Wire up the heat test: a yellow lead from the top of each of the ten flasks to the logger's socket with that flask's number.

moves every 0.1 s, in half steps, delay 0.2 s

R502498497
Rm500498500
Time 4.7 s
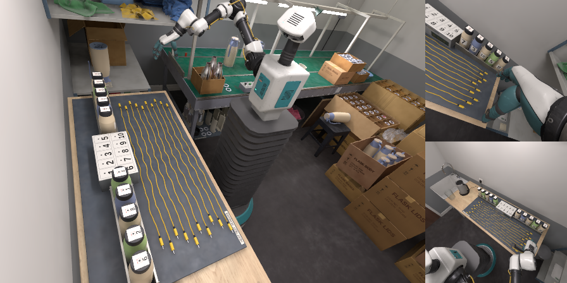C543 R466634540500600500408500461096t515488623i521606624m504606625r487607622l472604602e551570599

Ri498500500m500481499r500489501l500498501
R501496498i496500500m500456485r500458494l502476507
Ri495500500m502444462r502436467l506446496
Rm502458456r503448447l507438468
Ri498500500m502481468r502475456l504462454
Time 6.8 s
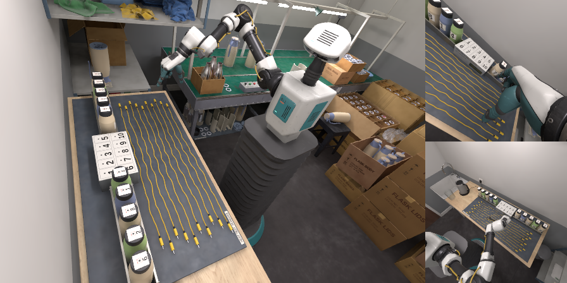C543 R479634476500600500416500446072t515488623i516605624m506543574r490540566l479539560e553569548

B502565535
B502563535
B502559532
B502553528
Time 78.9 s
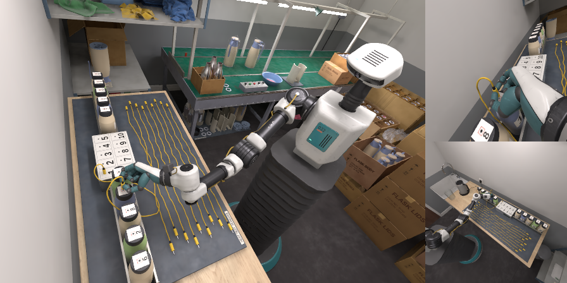C543 R457663351427548451441490580001t519535607i519557607m507545562r490543556l478542551e569658402

R505502498506500506500t500515491i503487493
R504504501498498506500t500514492i502488493r500500499
R503504503493498502500t500516490i503486491m500500499l501500499
R501502504492500497500t500518488i503484489
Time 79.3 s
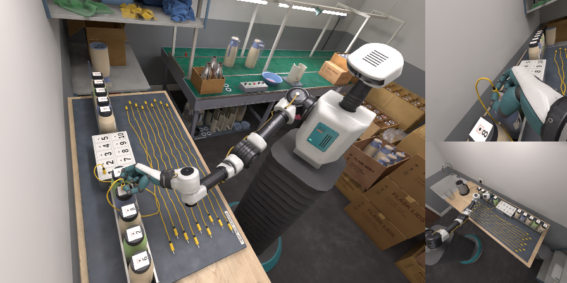C543 R457664351426549455441483579001t519535607i518557608m507545563r490543556l478542551e569657402

R501500504496502494500t500521486i500483488
R501504503504500495500t502523484i503481486
R503504499511500498500t502525482i504479485
R505506498511500504500
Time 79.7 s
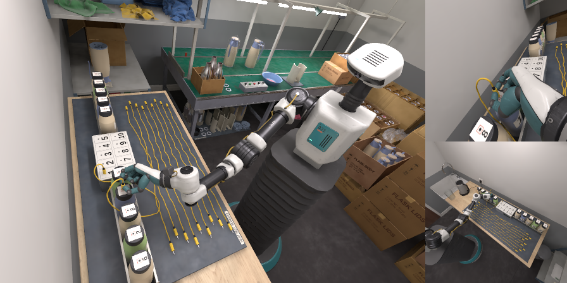C543 R457664351427549453441487579001t519535607i519556607m507545562r490543556l478542551e569658402

R507508498505500508500
R506508502495500507500
R503508503489500502500
R501506503487500495500
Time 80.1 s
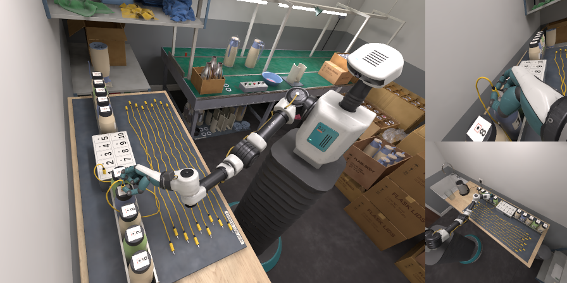C543 R457665351425549456441481579000t521536607i519557608m507545562r490543555l478542551e569658402

R501506503493500489500
R503504499504500489500
R503502497511500493500
R505502498508500501500
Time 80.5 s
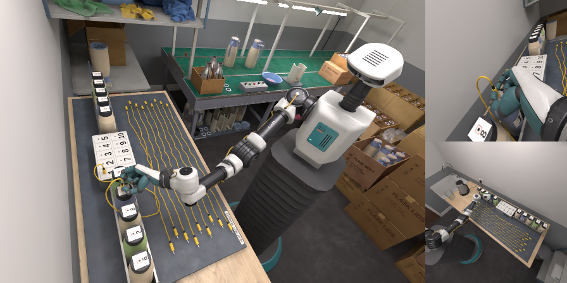C543 R457666351427549452441488580000t521536607i519556608m507545562r490543555l478542551e569658403

R506502500500498506500
hold
hold
Rt499524481i505479483
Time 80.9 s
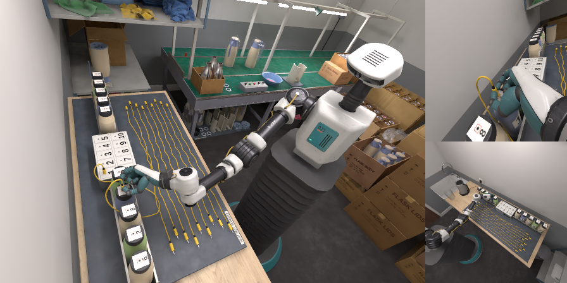C543 R457666351426550454440485579000t521536607i519557608m507545562r490543555l478542551e568657402

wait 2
R504500499
R504498499
R504494499
R506492500
hold
Rt498522483i505480485
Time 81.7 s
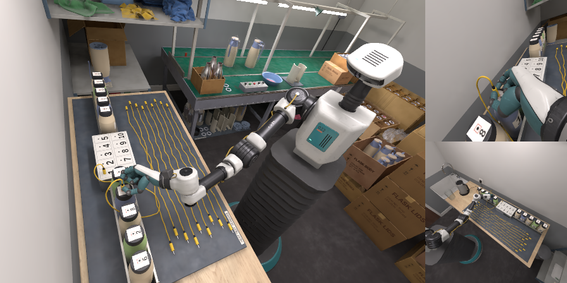C543 R457666351427550454440485579000t521536607i519557608m507545562r490543555l478542551e569658402

Rt497521484i504480486
Rt498522483i505480485
Rt499524481i505478483
R504494501i505478482
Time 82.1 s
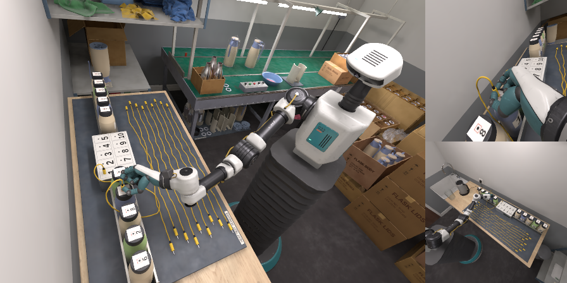C543 R457666351427550454440485579000t521536607i518557608m507545562r490543555l478542551e569658402

hold
hold
hold
hold
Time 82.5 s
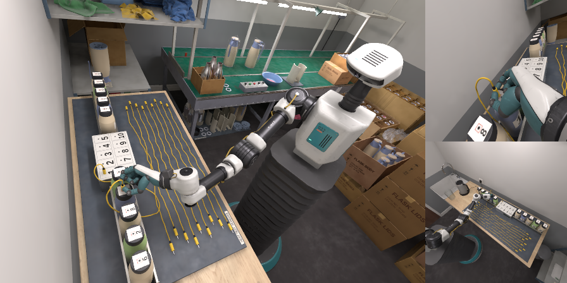C543 R457666350427550453440485579000t519536607i519557608m507545562r490543555l478542551e569658402

hold
hold
Rt501523483i505479483
Rt499512493i502488493
Rt500499500i500499500
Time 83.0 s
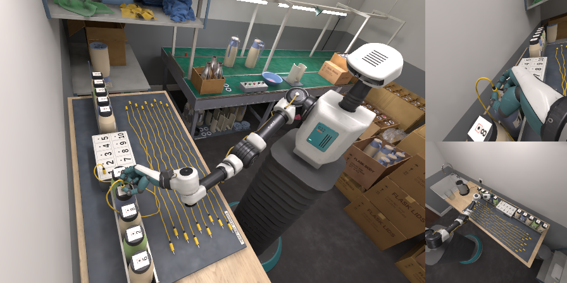C543 R457666351427550453440485579000t519536607i519557608m507545562r490543555l478542551e569658402

R504496501t500498500i499502500
R504496501t500496500i499505500
Rt500493500i499508499m500499503r500498502l500499502
Rt499493500m500499506r500499503l500499503
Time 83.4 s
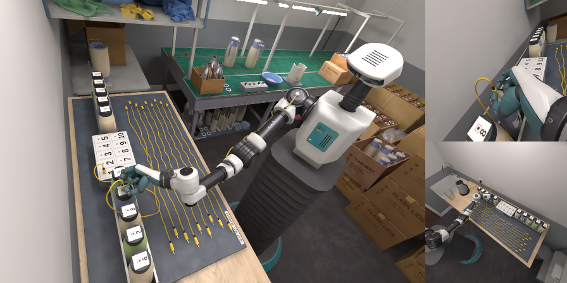C543 R457665351427550454440485579002t519535607i519558609m507545562r490543555l478542551e569658402

Rt499497499i499503499m500500507r500498507l501498506
Rt499500499m500500506l500499504
R504496501t499502499i500499500m500500506r500499503
Rr500500502l500500502
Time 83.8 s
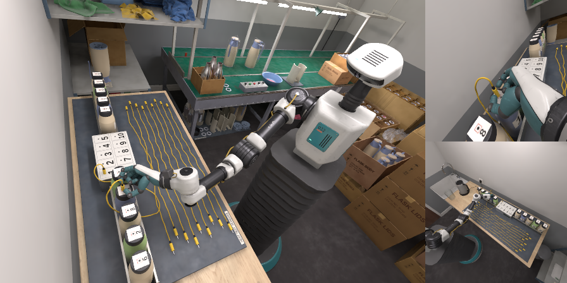C543 R457666351427550454440485579011t518528607i518565608m507544569r490541560l479540555e569658402

Rr500500502
R506496502
R514490507r500500502l500500502
R531480515r500500502
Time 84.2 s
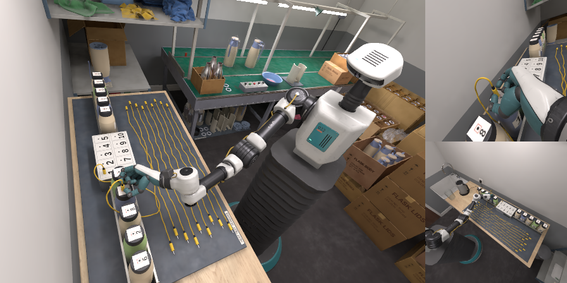C543 R457666351427550454440485579009t518530606i518564608m507544573r490541563l478540557e569658402

R553482511503496499500
R577496500507486498500l501499501
R584514486513472494500
R577526477516460491500
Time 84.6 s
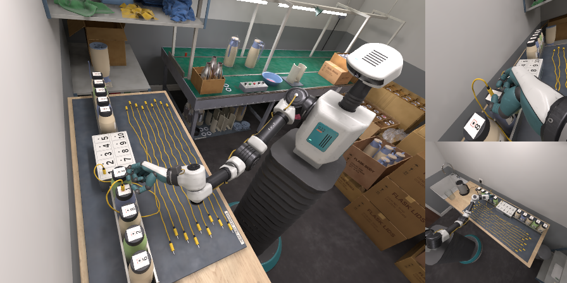C543 R464664353428551453438485577009t518530606i518564608m507544574r490540566l478540559e573664404

R569532468519452490500
R565538466521450490500
R566538465521450490500
R565538462521450489500
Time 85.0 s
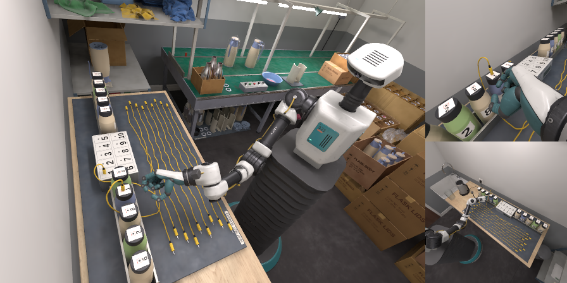C543 R479669348444560442421482558009t518530606i518564608m507544574r490540566l479539560e584675407

R565538462521448489500
R565538462521450489500
R562540463521450489500
R561542461521448489500
